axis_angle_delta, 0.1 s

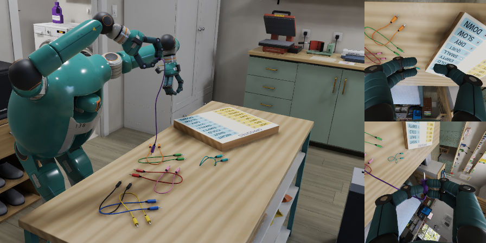R 518 -22 440, 50 68 -53, 9 57 82, 5, tips 0 -12 130, 12 10 131, -12 10 131. L 434 264 226, 25 0 -97, 0 100 0, 30, tips 0 24 129, 12 -23 130, -12 -23 130. Base. Camera 1233 -1138 705, -44 82 -35, 87 49 6

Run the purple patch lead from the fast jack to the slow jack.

right position: 0.0 0.1 0.0; rotation: -1.00 -0.03 0.02 0.1; gripper: 0.0; thumb: 0.0 1.6 -1.2; index: 0.0 -1.3 -0.8; middle: 0.0 -1.3 -0.8
left position: 0.0 0.1 0.0; rotation: -0.99 -0.08 -0.15 0.1; thumb: 0.0 0.0 0.0; index: 0.0 0.0 0.0; middle: 0.0 0.0 0.0
base: 0.0 1.2 0.0
